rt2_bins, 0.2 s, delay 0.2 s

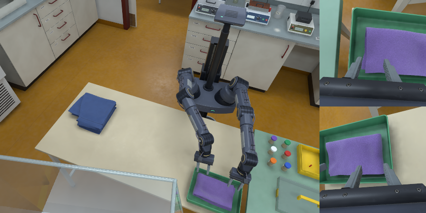R 741 16 121, 43 13 -89, -14 -97 -21, 50. L 786 211 96, 36 -10 -93, -15 -99 5, 50. Base. Camera 1356 -182 1410, -63 -10 -77, -21 98 5

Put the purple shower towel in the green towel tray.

0 116 124 130 127 130 131 47 124 124 125 128 130 128 139 128 128 128
